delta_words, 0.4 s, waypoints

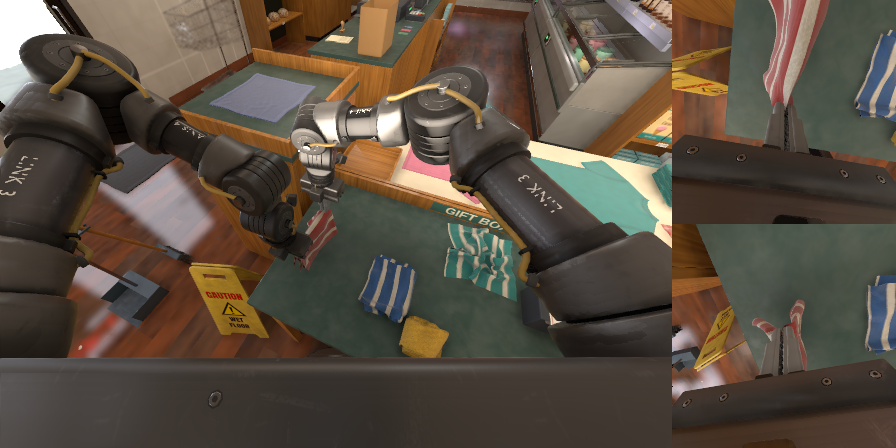R -34 529 441, 2 100 5, 91 0 -42, 2. L -105 530 287, 9 98 19, 91 0 -42, 2. Base. Head 0 54. Camera 1505, 0 81 58, 100 0 0

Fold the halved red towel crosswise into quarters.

R left 1 up 1 away 1 tipaway 0 close 2 L up 2 tipaway 0 close 2 B500500500 E500500
